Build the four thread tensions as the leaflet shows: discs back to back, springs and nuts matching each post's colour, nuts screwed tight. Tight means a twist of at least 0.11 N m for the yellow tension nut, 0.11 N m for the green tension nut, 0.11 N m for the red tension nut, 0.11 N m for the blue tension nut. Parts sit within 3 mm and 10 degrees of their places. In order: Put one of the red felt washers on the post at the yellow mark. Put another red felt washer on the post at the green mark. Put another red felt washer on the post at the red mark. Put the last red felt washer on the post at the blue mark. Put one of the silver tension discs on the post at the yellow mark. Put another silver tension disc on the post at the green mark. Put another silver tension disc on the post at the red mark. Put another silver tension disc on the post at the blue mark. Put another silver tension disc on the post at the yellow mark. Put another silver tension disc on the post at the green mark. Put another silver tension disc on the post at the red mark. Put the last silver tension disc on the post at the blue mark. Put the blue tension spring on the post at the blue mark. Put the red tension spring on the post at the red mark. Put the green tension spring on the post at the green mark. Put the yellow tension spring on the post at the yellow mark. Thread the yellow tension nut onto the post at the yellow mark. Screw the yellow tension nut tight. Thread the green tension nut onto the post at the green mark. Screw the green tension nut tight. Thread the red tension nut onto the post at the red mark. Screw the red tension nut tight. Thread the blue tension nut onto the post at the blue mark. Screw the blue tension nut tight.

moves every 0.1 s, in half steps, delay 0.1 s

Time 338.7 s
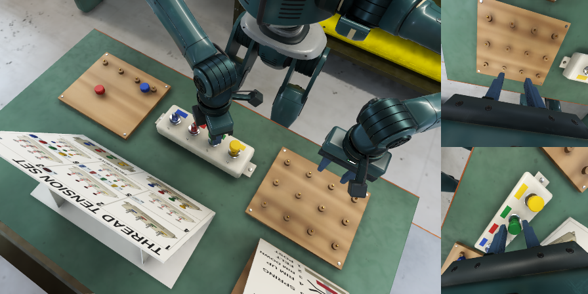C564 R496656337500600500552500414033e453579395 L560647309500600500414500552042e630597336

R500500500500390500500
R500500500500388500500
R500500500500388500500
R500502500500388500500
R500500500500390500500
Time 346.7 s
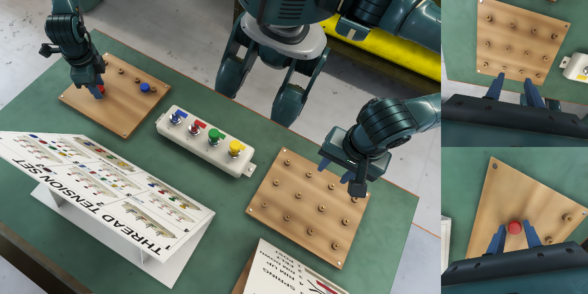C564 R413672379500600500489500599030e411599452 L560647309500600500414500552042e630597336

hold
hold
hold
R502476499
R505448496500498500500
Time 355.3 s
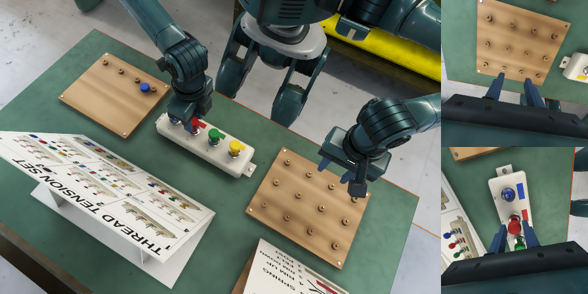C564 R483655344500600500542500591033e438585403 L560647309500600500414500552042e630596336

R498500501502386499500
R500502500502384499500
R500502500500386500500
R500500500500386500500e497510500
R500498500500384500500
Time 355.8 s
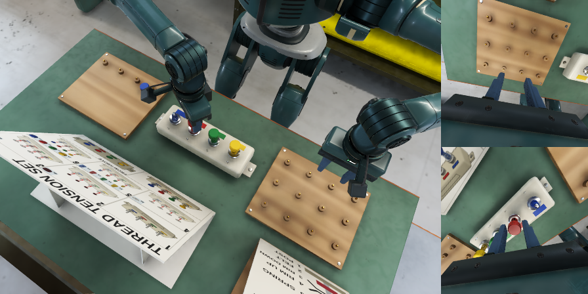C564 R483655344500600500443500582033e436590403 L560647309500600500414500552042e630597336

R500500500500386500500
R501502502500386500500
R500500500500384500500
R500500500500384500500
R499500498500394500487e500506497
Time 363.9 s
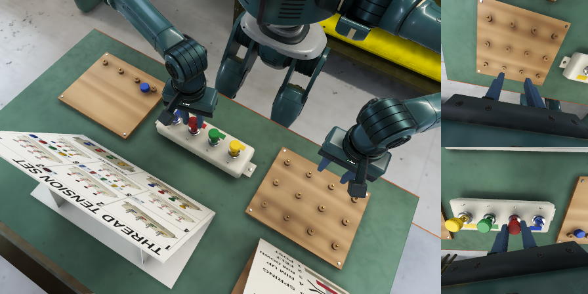C564 R483655344500600500407500537025e435593403 L560647309500600500414500552042e630596336

R500500500500614500500
R500500500500614500500
R500500500500614500500e506480501
R500500500500614500500
R498500501500614500500
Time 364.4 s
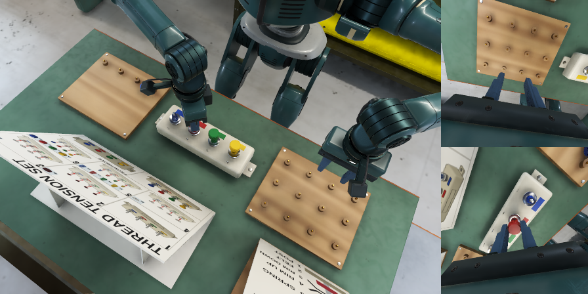C564 R483655344500600500494500600025e437588403 L560647309500600500414500552042e630596336

R498500501500614500500
R498500501500614500500e510478500
R500500500500616500500
R500500500501614502500
R498500501500614500500
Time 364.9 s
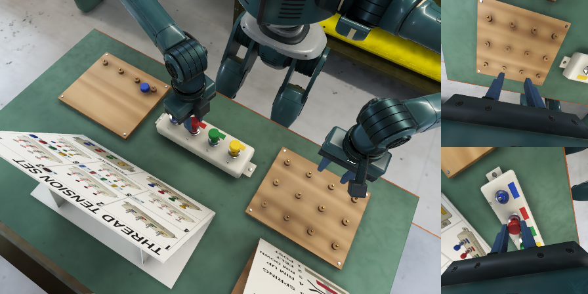C564 R483655344500600500577500564025e438584403 L560647309500600500414500552042e630596336

R498500501500614500500e511476502
R500500500500616500500
R500500500501614502500
R500500500500614500500
R500500500500614500500e518474501
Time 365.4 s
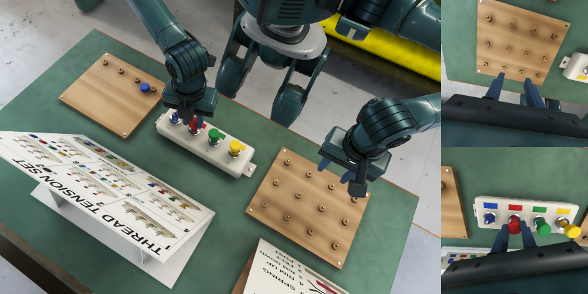C564 R483656344500600500590500457025e442578403 L560647309500600500414500552042e630596336

R500500500500614500500
R500500500500616500500
R500500500500614500500
R500500500500614500500
R500500500500614500500e530468500
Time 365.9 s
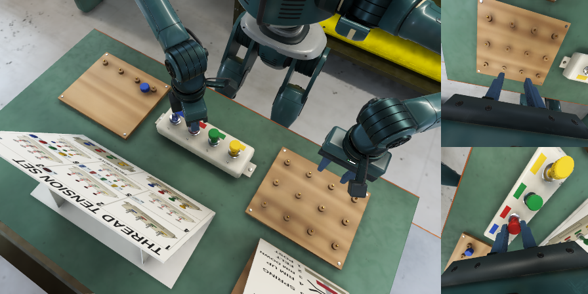C564 R483656344500600500519500402025e446572403 L560647309500600500414500552042e630597336

R500498500500612500500
R502498499500606500500
R502498499500568500500
R502498499500526500500
hold
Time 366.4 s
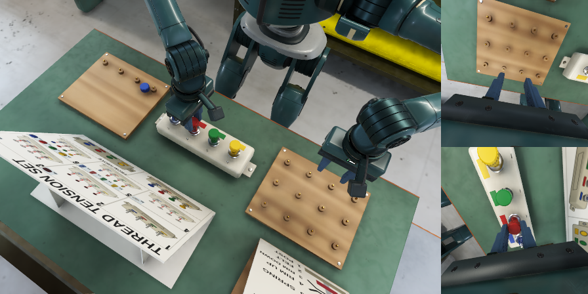C564 R483656344500600500441500419025e453565404 L560647309500600500414500552042e630597336

hold
R500498500500496500510
R500498500500486500508
R500500500500448500500
R500502500502410499500
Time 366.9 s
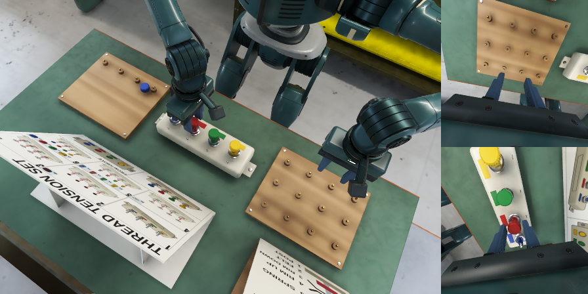C564 R483655344500600500454500411033e452566404 L560647309500600500414500552042e630596336

R500502500502390499500
R500500500500388500500
R500500500500388500500
R500500500500386500500
R498502501500386500500
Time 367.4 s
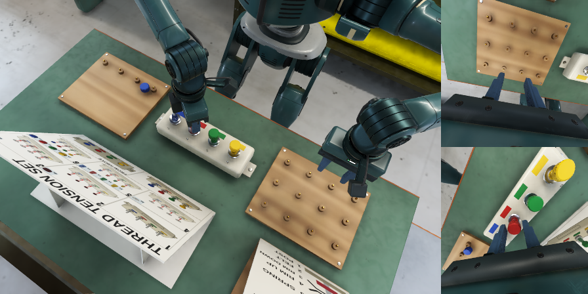C564 R483655344500600501551500414033e445574403 L560647309500600500414500552042e630597336

R500502500500386500500
R500500500500386500500
R500500500500384500500e487516502
R500500500499386498500
R500500500500386500500
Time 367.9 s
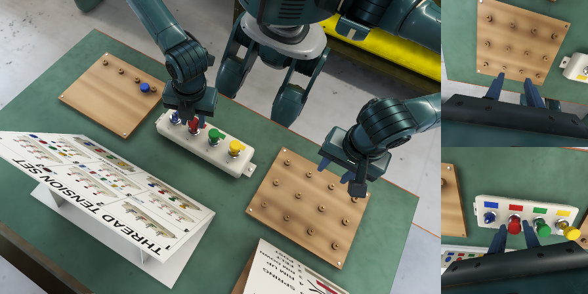C564 R483656344500600500600500491033e441579403 L560647309500600500414500552042e630596336

R500500500500386500500
R500500500500388500500
R500502500500386500500
R500502500500386500500
R500500500500386500500e494514499
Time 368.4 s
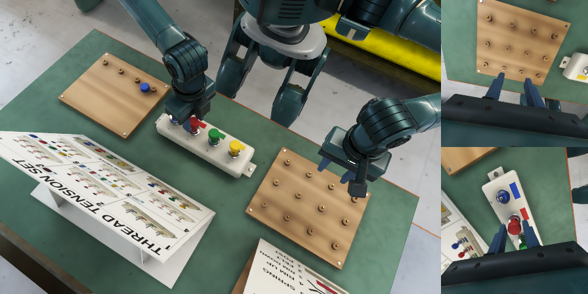C564 R483656344500600500550500586033e438586403 L560647309500600500414500552042e630596336

R500500500500386500500
R500500500500386500500
R500500500502386499500
R500500500502384499500
R500500500500386500500e497510500
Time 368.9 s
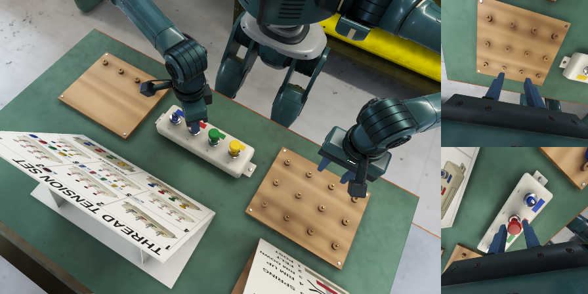C564 R483656344500600500461500592033e436590403 L560647309500600500414500552042e630596336

R500502500500386500500
R500500500500386500500
R500500500500386500500
R498500501500388500500
R500500500500386500500
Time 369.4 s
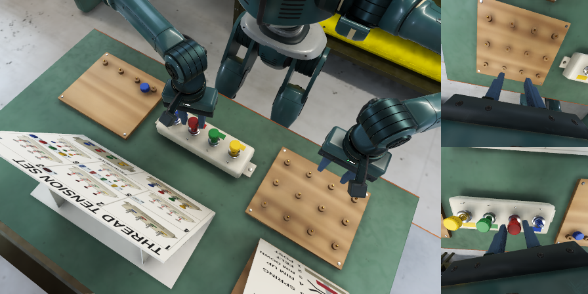C564 R483656344500600500401500513033e435594403 L560647309500600500414500552042e630597336

R500500500500392500486e500508497
R500500500500434500500
R500500500500486500500
R500500500500546500500
R500500500500590500500
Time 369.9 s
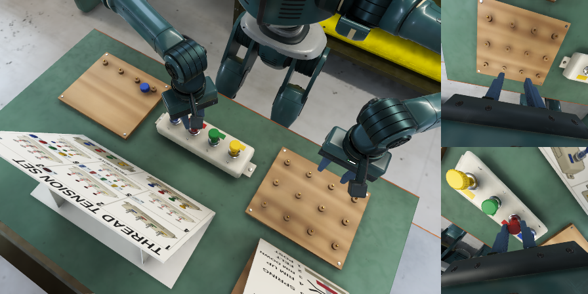C564 R483656344500600500406500467025e435595403 L560647309500600500414500552042e630596336

R500500500500610500500e504486499
R500500500500614500500
R500500500500616500500
R500500500500614500500
R500500500501614502500e506480501
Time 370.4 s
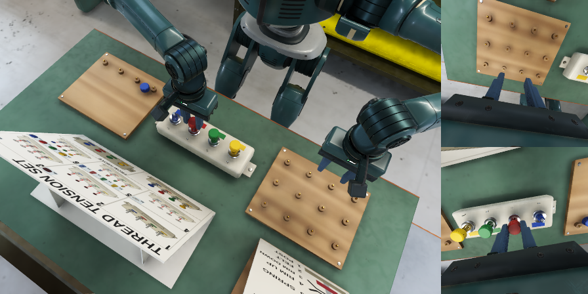C564 R483656344500600500423500564025e436593403 L560647309500600500414500552042e630597336

R500500500501614502500
R498500501500614500500
R498500501500614500500
R498500501501614502500e508478501
R498500501501616502500
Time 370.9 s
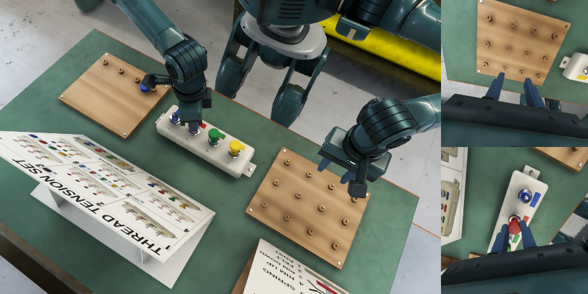C564 R483656344500600500515500599025e437588403 L560647309500600500414500552042e630596336

R498500501500614500500
R498500501500614500500
R498500501501614502500
R498500501501616502500e513474500
R498500501500614500500
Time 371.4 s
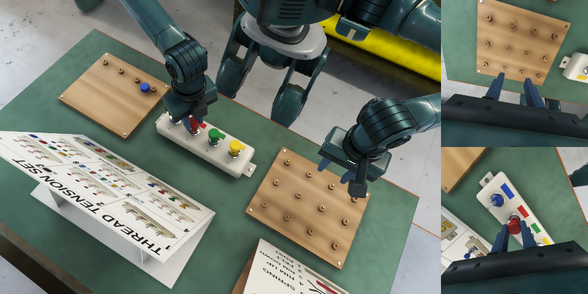C564 R483656344500600500589500547025e439584403 L560647309500600500414500552042e630597336

R498500501500614500500
R500500500500612500500
R500500500500614500500
R500500500500614500500e518472501
R500498500500614500500
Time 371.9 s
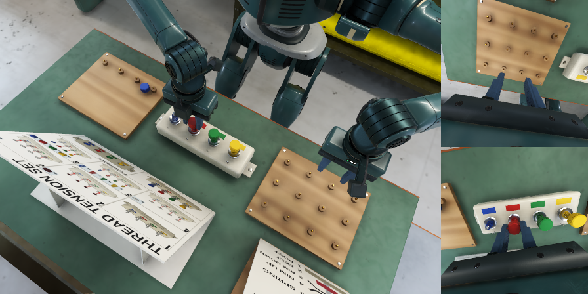C564 R483656344500600500579500439025e443577403 L560647309500600500414500552042e630597336

R500498500500614500500
R500498500500614500500
R500498500500614500500
R500498500500614500500
R500498500500612500500e530468500
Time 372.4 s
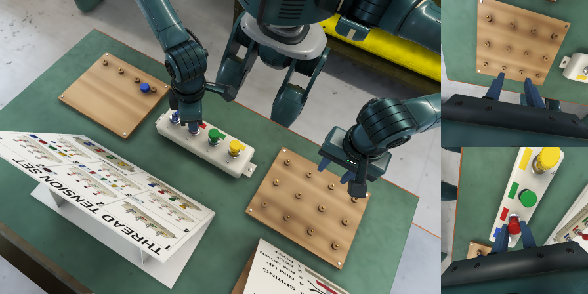C564 R483656344500600500487500401025e448570403 L560647309500600500414500552042e630597336

R502498499500604500500
R502498499500568500500
hold
R502498499500504500500
hold
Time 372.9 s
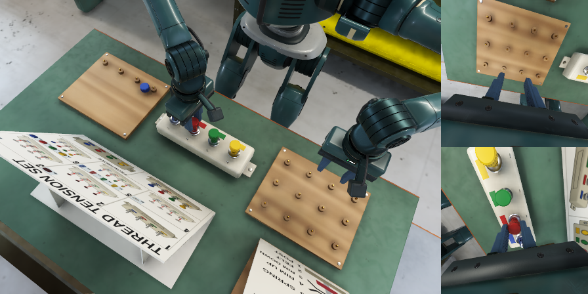C564 R483656344500600500441500419025e452566403 L560647309500600500414500552042e630596336

hold
R502498499500496500510
R502498499500486500508
R500498500500450500500
R498500501500414500500
R498502501500394500500
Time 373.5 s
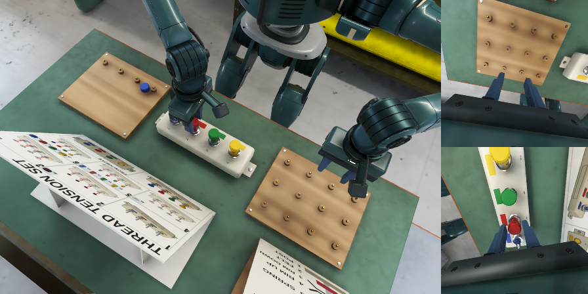C564 R483656344500600500471500404033e450568403 L560647309500600500414500552042e630596336

R500502500500390500500
R500502500500390500500
R500500500500390500500
R500500500500390500500
R500500500500390500500
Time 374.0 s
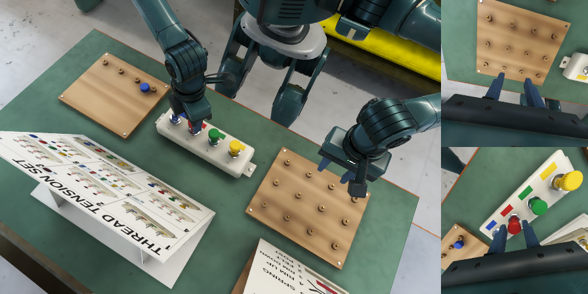C564 R483656344500600500557500418033e444574403 L560647309500600500414500552042e630596336

R500502500500390500500
R500500500500390500500
R500500500500390500500e492516499
R500500500500390500500
R500500500500390500500
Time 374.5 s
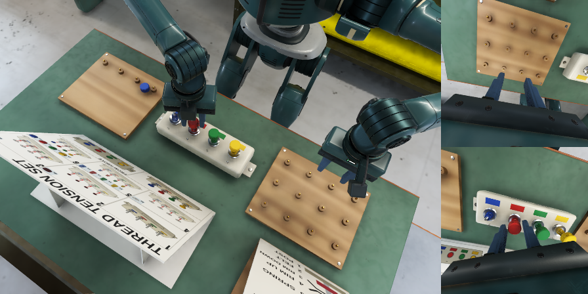C564 R483656344500600500600500504033e440581403 L560647309500600500414500552042e630596336

R498500501500390500500
R500502500500390500500
R500502500500390500500
R500500500500390500500
R500500500500390500500e494510502
